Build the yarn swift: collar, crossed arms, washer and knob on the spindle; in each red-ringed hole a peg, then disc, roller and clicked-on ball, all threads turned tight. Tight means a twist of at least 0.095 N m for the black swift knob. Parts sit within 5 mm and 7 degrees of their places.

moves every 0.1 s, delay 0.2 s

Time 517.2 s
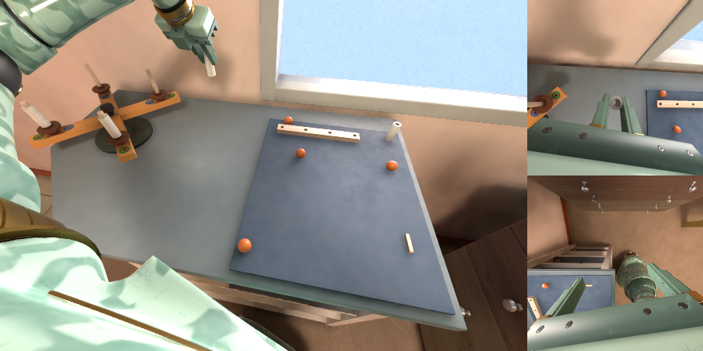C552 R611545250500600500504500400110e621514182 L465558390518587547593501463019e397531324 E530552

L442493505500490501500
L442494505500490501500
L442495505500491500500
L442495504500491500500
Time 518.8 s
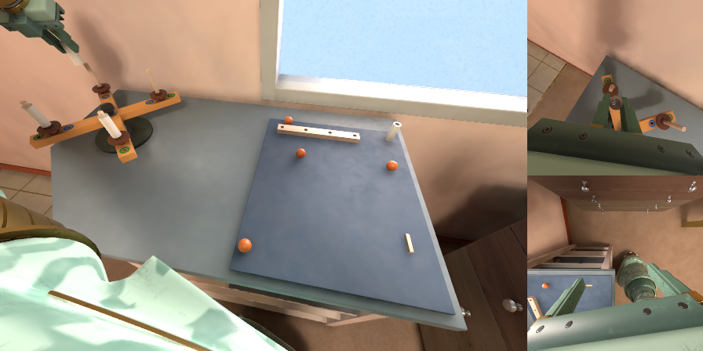C552 R612545250500600500504500400110e621514182 L374554399493587549599502511019e378533303 E530552

hold
hold
hold
hold
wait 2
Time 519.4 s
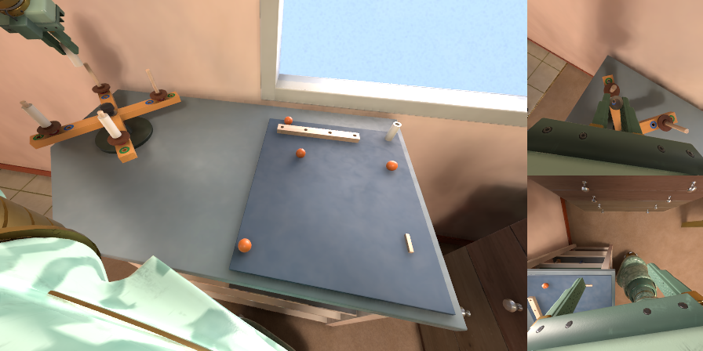C552 R611545250500600500504500400110e621514182 L374555399493587549599501512019e378533303 E530552

hold
hold
L500499500
L500498500
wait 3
L498500508
L495501517
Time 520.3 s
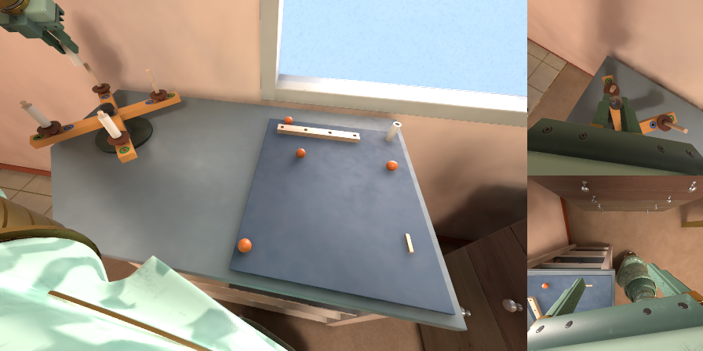C552 R611545250500600500504500400110e621514182 L374554399493587549599501512019e378533303 E530552

L495503520
L496504517
L497506509
L498507503
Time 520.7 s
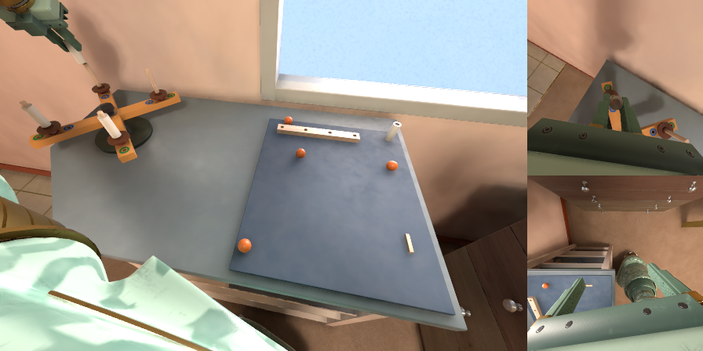C552 R611545250500600500504500400110e621514181 L372555406493587549599501512019e382532309 E530552

L499509500
L499508499
L500505499
hold
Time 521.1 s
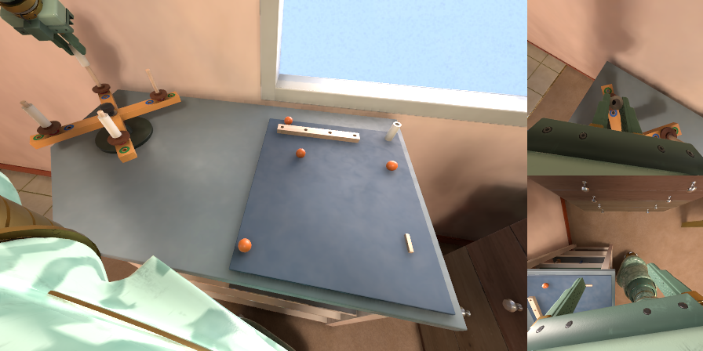C552 R612545250500600500504500400110e621514182 L372559407493587549599501512019e384532311 E530552

hold
hold
L500508500
L500516500
L499521499
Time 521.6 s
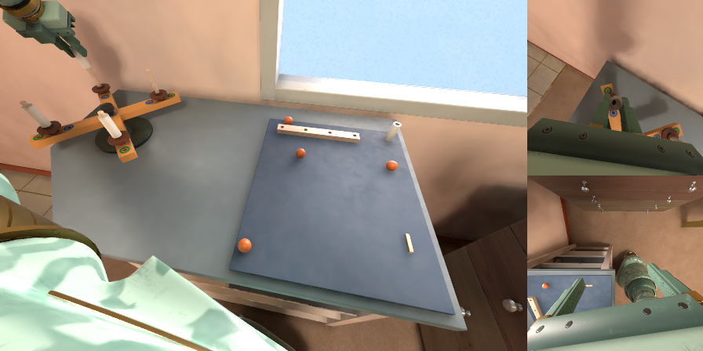C552 R611545250500600500504500400110e621514182 L372560407493587549599501512019e383533310 E530552

L499522499
L499521499
L499517500
L499510500
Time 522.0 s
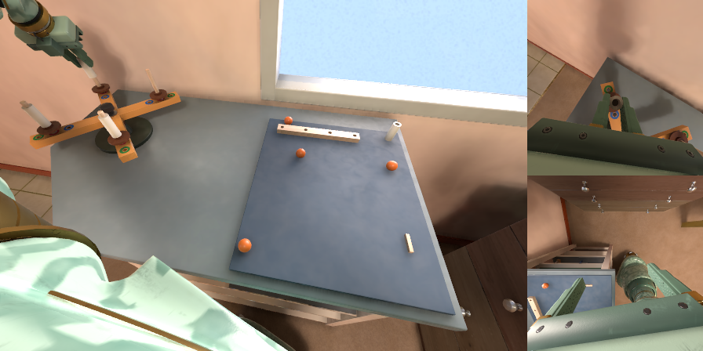C552 R611545250500600500504500400110e621514182 L372567407493587549599501512019e382534308 E530552

L500504499500499501514
hold
L500500500
hold
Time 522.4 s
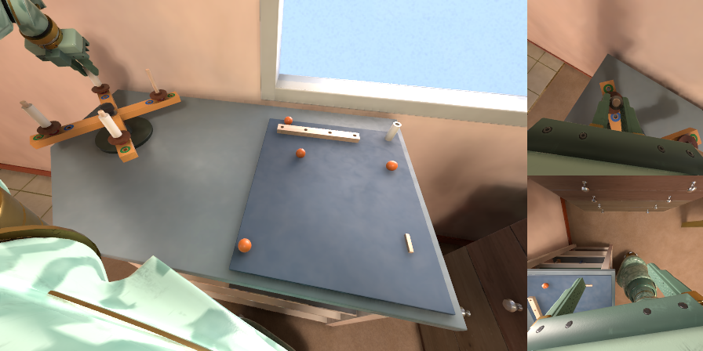C552 R611545250500600500504500400110e621514182 L372573407493587549599502512019e381535308 E530552

hold
hold
L500488499
L501475499
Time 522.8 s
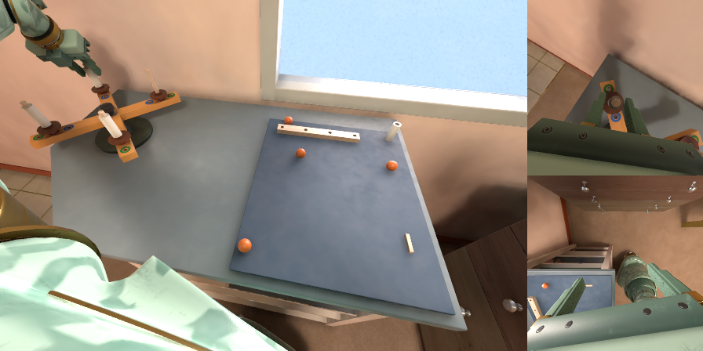C552 R611545250500600500504500400110e621514182 L372574407492587549599502512033e381535308 E530552

L505460499501501499500
L512453498501502499503
L527459496501504499500
L543471494501506499500
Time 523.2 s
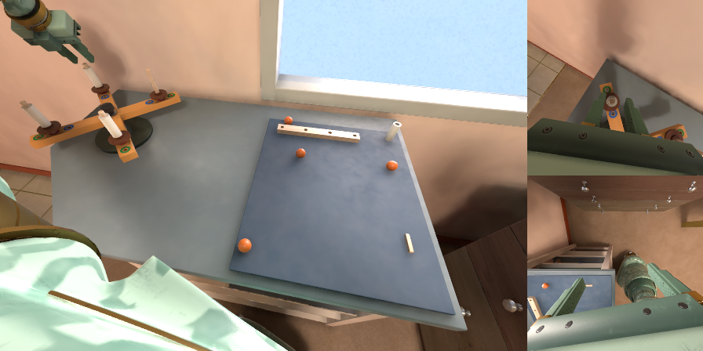C552 R611545250500600500504500400110e621514182 L373561407493586550599501512035e382533309 E530552

L552488492502507499500
L557500492502508499500
L558508491502508499500
L559509491502508499500
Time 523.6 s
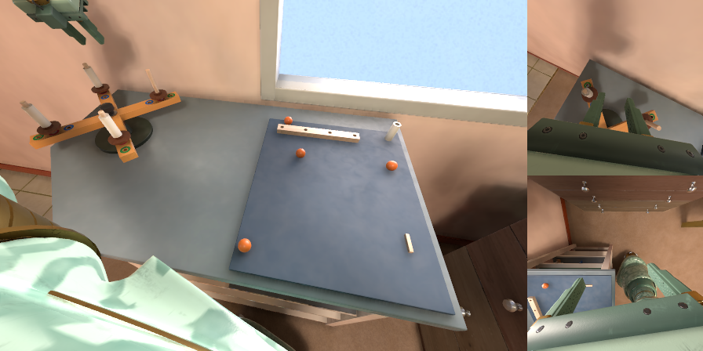C552 R611545250500600500504500400110e621514182 L391551404498585552600500504036e382532309 E530552

L559509491502508498500
L560510491502508498500
L559510491502508498500
L559510491502509498500
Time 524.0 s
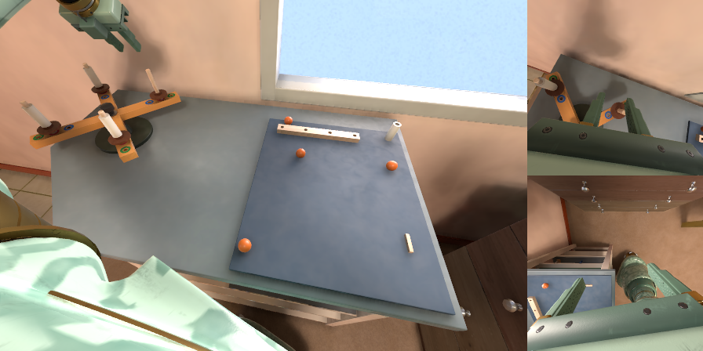C552 R611545250500600500504500400110e621514182 L415555401505583555600499492036e381533308 E530552

L560509491502509498500
L559508491503508499500e512500515
L559509491503508499500
L558508491503508499500
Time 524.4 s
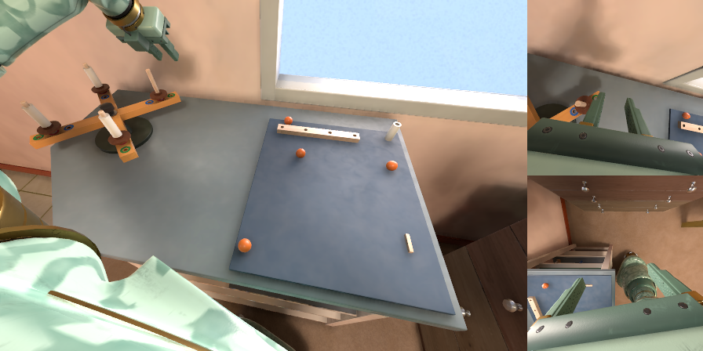C552 R611545250500600500504500400110e621514182 L440559397514581557598497480036e384534312 E530552

L558509490502508498500
L558508491502508498500
L558508491502508499500
L558509491502508499500
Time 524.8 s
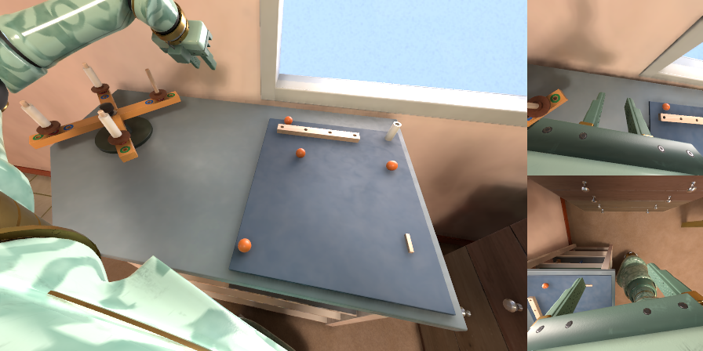C552 R611545249500600500504500400110e621514182 L464562392522578558595497469036e392535319 E530552

L558509491503508499500
L558508491503508499500
L558508490503508499500
L558508490503508498500
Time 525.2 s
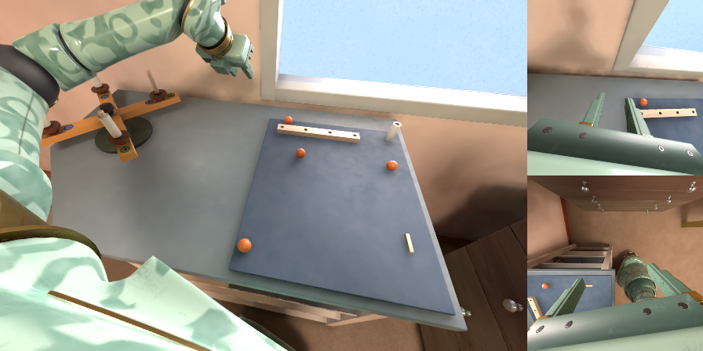C552 R611545249500600500504500400110e621514182 L488566389529576558591497459036e404538328 E530552

L557508491503508498500
L558509491502508499500
L558509490503508499500e543503510
L558508490503508498500e542504507
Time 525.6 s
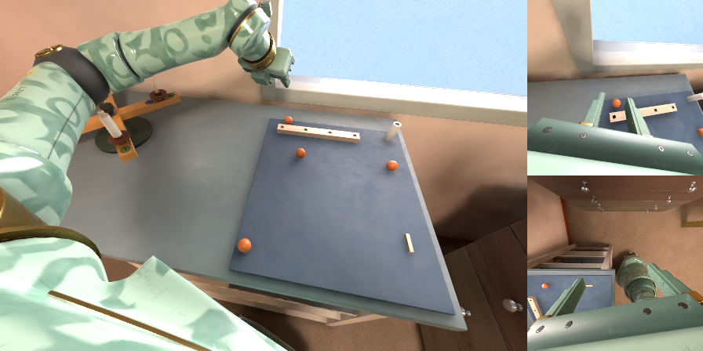C552 R611545249500600500504500400110e621514182 L513570385537573557586497448036e420541335 E530552

L557507490503508498500
L558508490503508499500
L558509490503508499500
L558508490503508498500
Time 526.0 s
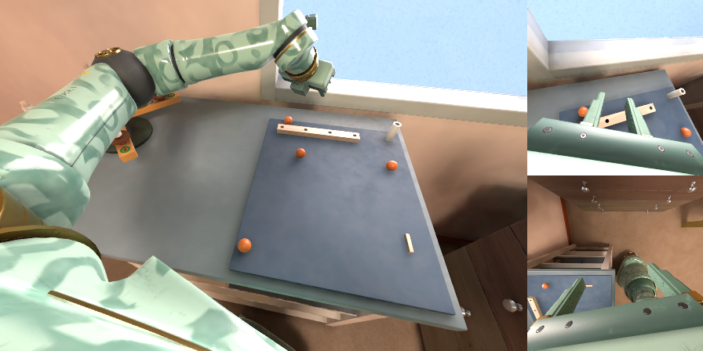C552 R611545250500600500504500400110e621514182 L537573380545571555579497439036e438543338 E530552

L557508491503508498500
L557508491503508498500e547499490
L557508491503508498500e549497487
L557506491503508498500
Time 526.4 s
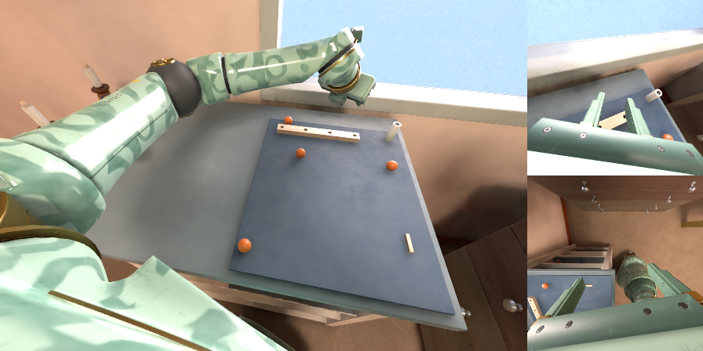C552 R611545249500600500504500400110e621514182 L562577376552568552572498430036e458546336 E530552

L555507491503507499500
L550507492503506499500
L537510494502505498500
L523512496502503498500
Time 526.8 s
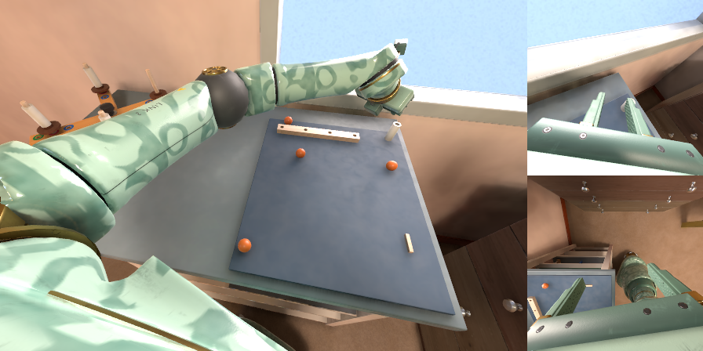C552 R611545250500600500504500400110e621514182 L585581372558566548564500423036e479546329 E530552

L510509500501502499500
L503503501
hold
hold
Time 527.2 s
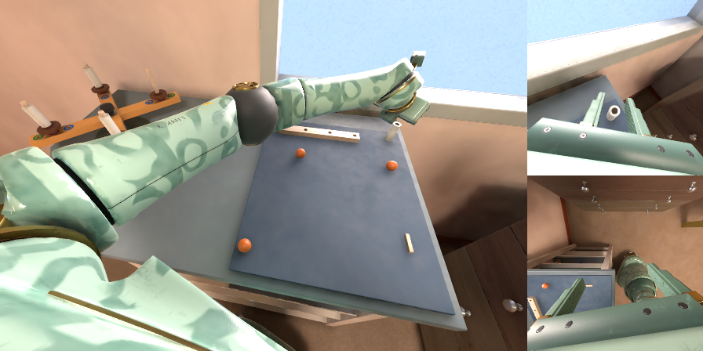C552 R611545250500600500504500400110e621514182 L594585370561564546560501420036e491548321 E530552

hold
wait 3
L499508496
L499517493
L499523494
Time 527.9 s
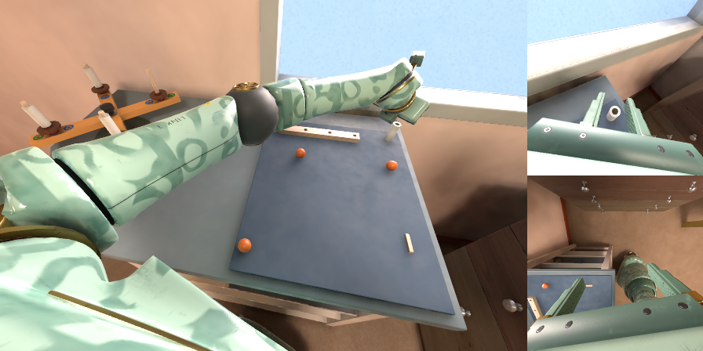C552 R611545250500600500504500400110e621514182 L594585370561564546560500420036e491548321 E530552

L500522498
L500514499
L500506499
hold
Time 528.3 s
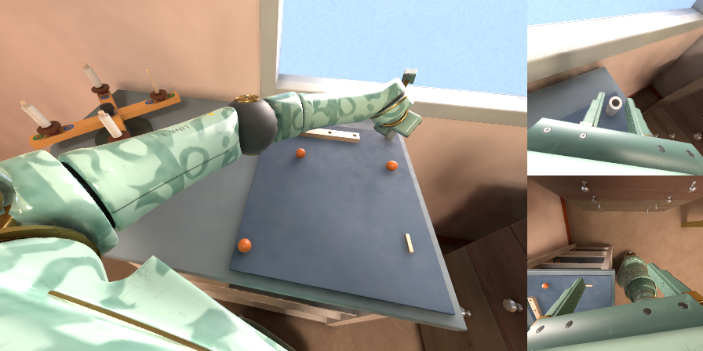C552 R611545250500600500504500400110e621514182 L594594368561564546560500420036e491553320 E530552

hold
L499499500
L499499500500500500473
hold
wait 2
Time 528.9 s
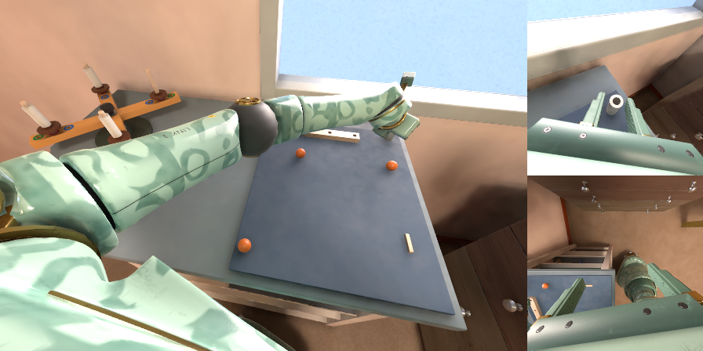C552 R611545250500600500504500400110e621514182 L594595368562564546560500420036e491553320 E530552

hold
hold
L497489500
L492480501500499500500
L475479504500497500500
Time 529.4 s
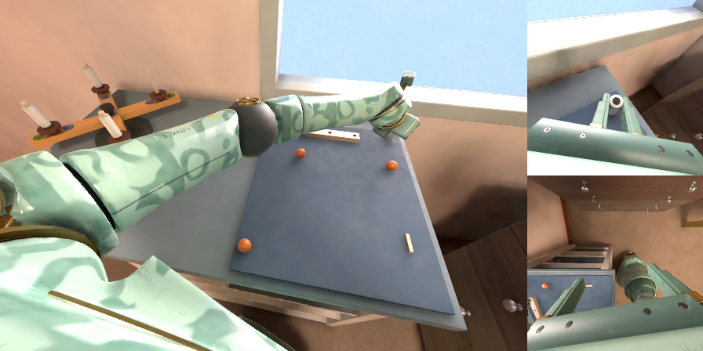C552 R611545250500600500504500400110e621514182 L594595368562564546560500420019e491553320 E530552

L458484506499496500500
L447486508499496500500
L445487508499495501500
L444487508500495501500
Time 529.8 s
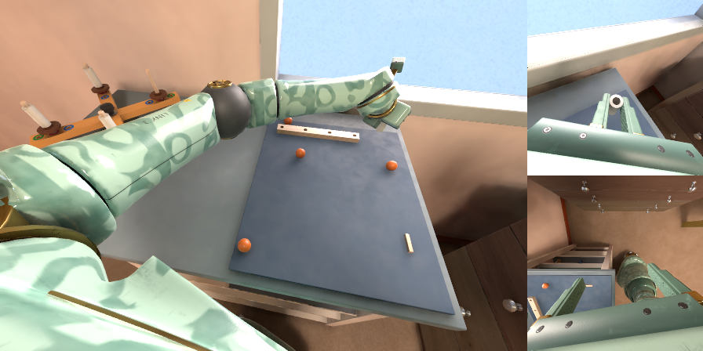C552 R611545250499600500504501400110e621514182 L585588370560564548563500422019e480551328 E530552

L444487509500495501500
L444487509499495500500
L445486509499495500500
L445486509500495500500
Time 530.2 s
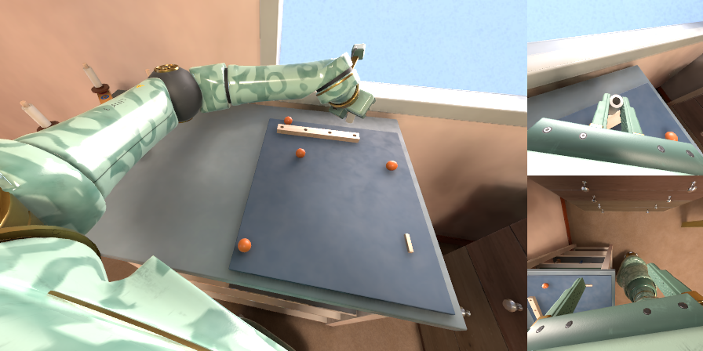C552 R611545250499600500504501400110e621515182 L562582374556564552568501427019e458548336 E530552

L444487508500495501500
L444487508500495501500
L445486509500495500500
L444486509500494500500
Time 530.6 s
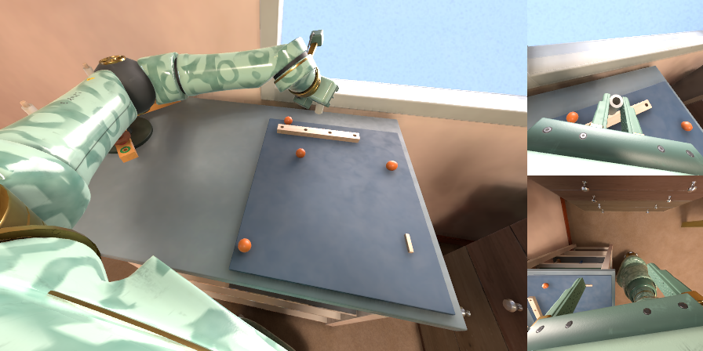C552 R611545250500600500504500400110e621514182 L536576378552564556573500432019e437546338 E530552

L444487508499494500500
L444486509500495500500e455488485
L445487509500495501500
L445486508500495501500
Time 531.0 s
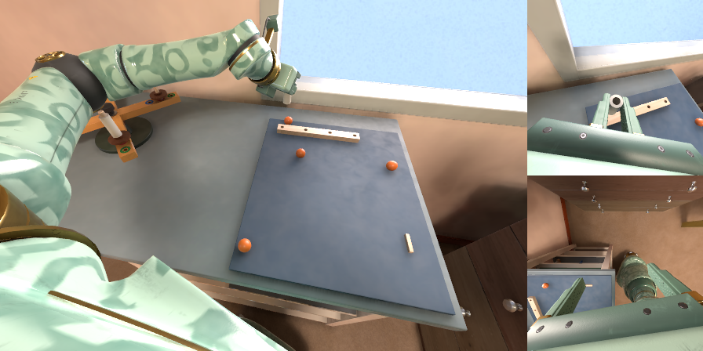C552 R611545250500600500504500400110e621514182 L513571382547564560579500438019e418543334 E530552

L445486508499495500500
L444486508500495500500
L444487508500495500500
L445487508500495500500
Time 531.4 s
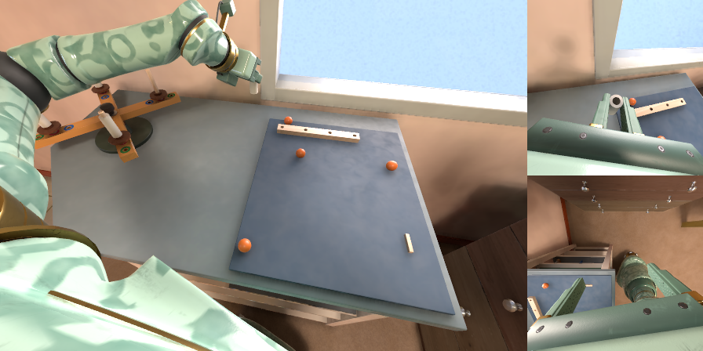C552 R612545250500600500504500400110e621515182 L491566385543565563583500444019e401539326 E530552

L445486509500494500500
L445486508500494500500
L444486508500495500500
L445487508500495500500
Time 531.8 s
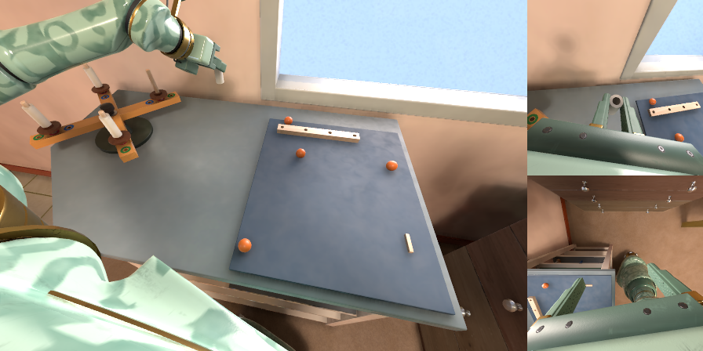C552 R612545250500600500504500400110e621515182 L468560389537565567587501450019e387536315 E530552

L445487508500495500500
L447487507500495500500
L451488507500495500500
L464496505
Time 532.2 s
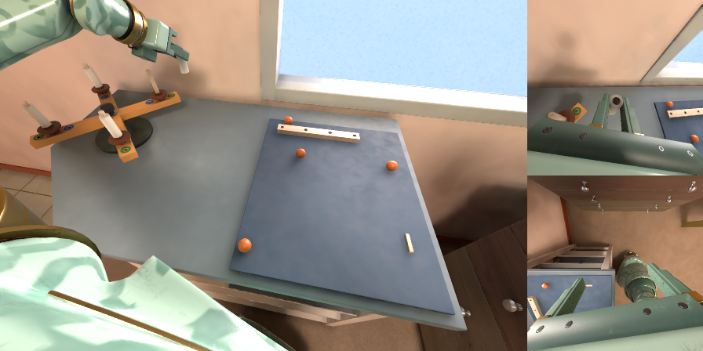C552 R612545250500600500504500400110e621515182 L448556392533565568590501456019e378534304 E530552

L477504503500498500500
L489505502
hold
L499501500
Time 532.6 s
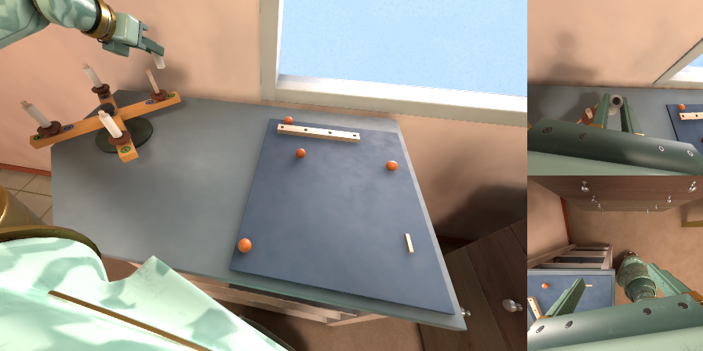C552 R612545250500600500504500400110e621515182 L431554395530565570592500460019e374532297 E530552

hold
L500500499
hold
hold
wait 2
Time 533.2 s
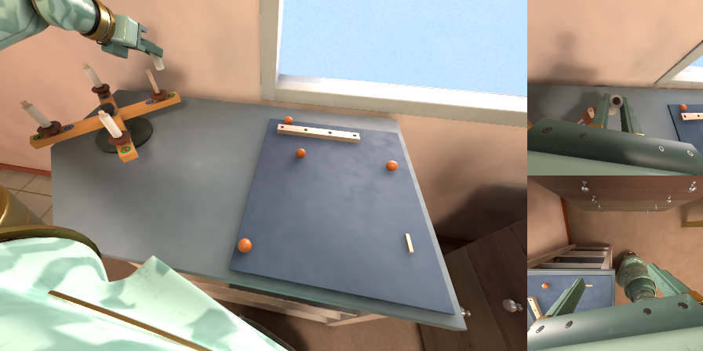C552 R612545250500600500504500400110e621514182 L431555395530565570592500460019e374532297 E530552

L490499502e498503498
L481500504
L475501505501499500500
L476503505
L485505503
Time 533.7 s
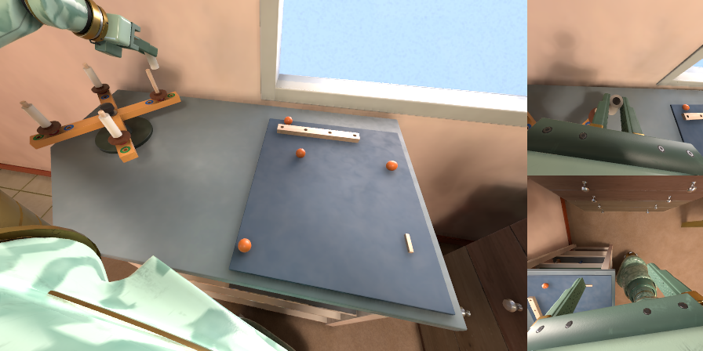C552 R611545250500600500504500400110e621514182 L427555396530565570592500460019e373533296 E530552

L494508501
L498509500
L500509500
hold
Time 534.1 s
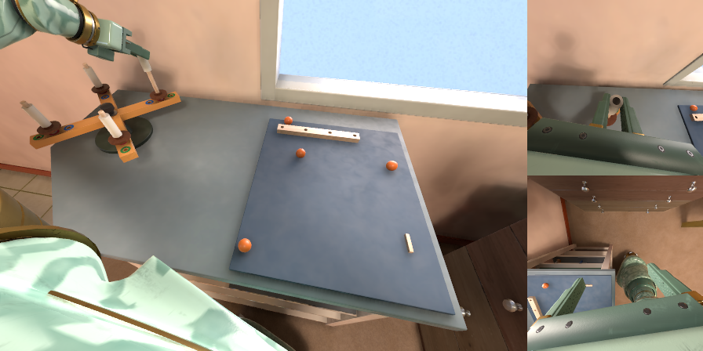C552 R612545250500600500504500400110e621514182 L421558398529565571592501461019e372533294 E530552

hold
hold
L500508500
L500517500
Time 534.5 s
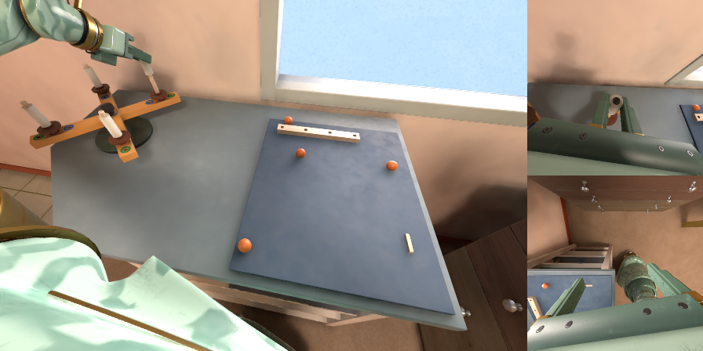C552 R612545250500600500504500400110e621514182 L421560398529565570592501461019e372533293 E530552

L499522500
L499523500
L500521499
L500518499
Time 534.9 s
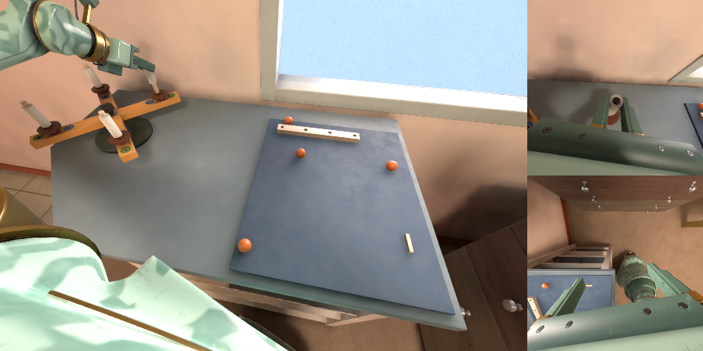C552 R612545250500600500504500400110e621514182 L421567398529565570592501461019e372533293 E530552

L499511499
L499504500500500500514
hold
hold
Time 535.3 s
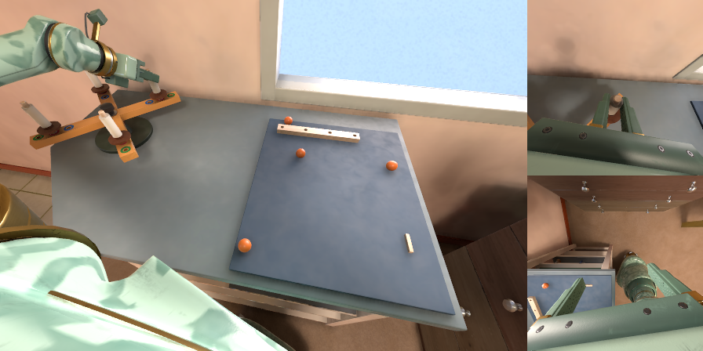C552 R612545250500600500504500400110e621514182 L421573398530564570592501461019e372533293 E530552

hold
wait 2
L501488499
L501475499
L505460498500501500500
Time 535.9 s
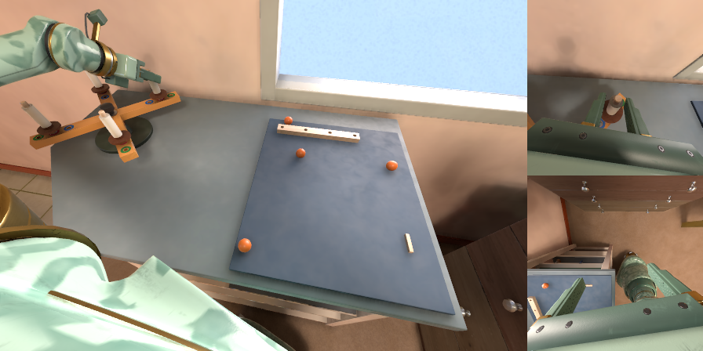C552 R612545250500600500504500400110e621514182 L421573398529565570592501461033e372533293 E530552

L511453496499502501507
L527461491498504501500
L542476486498506502500
L552494483498508502500
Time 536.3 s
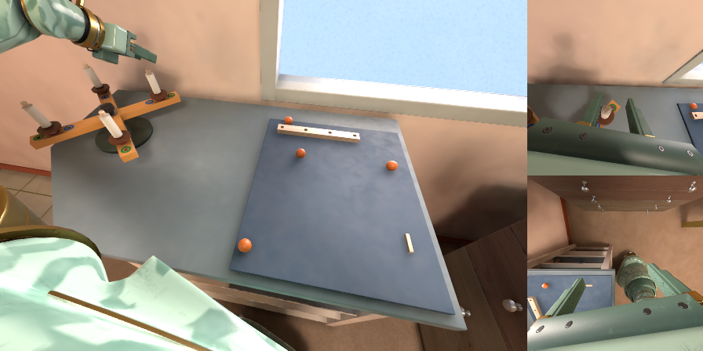C552 R612545250500600500504500400110e621514182 L424556397530565569591501459040e373532294 E530552

L554507482498508502500
L555514482497509502500
L555515482497509503500
L554515482498508503500
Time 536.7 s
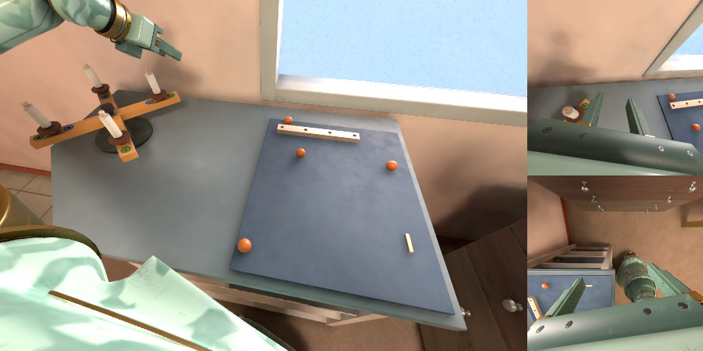C552 R611545250500600500504500400110e621514182 L445555389535568564586503450040e376533300 E530552

L554515482498508502500e519504526
L555514481498508502500e522503526
L555513481498509502500
L554515481497509503500
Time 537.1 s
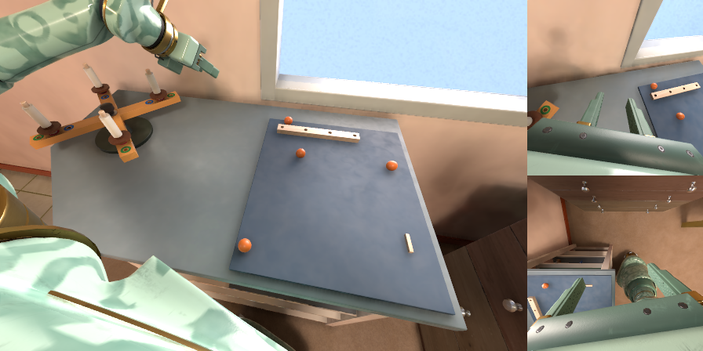C552 R611545250500600500504500400110e621514182 L465561383539571558581504441040e383535311 E530552

L554516482497508503500
L554515482498508502500
L554515481498508502500
L553514481498508502500e541503523
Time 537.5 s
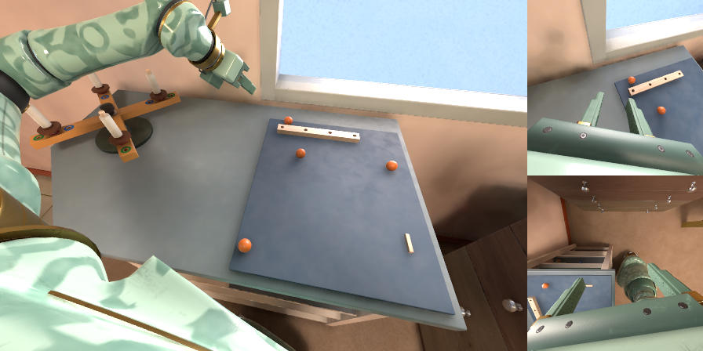C552 R612545250500600500504500400110e621514182 L490568374543575550572505431040e396537322 E530552

L554514481497508502500
L554514482498509502500
L553515481498509502500
L553514481498508502500
